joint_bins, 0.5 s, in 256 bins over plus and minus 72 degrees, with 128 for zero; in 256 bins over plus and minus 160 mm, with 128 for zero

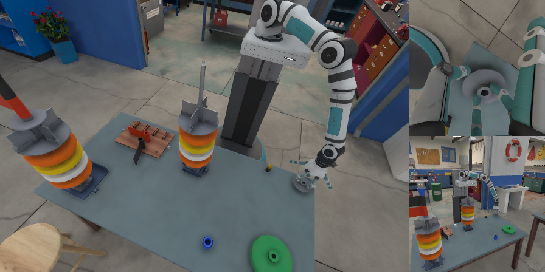R joints -51 90 63 -4 26 76, 431 441 36, 3 -1 -100, 93 -37 3, 54, tips 0 -34 146, 113 -36 129, 22 28 147, -22 29 147, -111 -36 130. Torso joints 842. Base. Camera 1145 51 913, -65 -19 -74, -37 93 8

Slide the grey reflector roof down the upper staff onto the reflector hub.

128 128 128 128 128 128 64 128 128 128 128 128 128 127 128 128 130 127 127 128 128 128 128 128 128 128
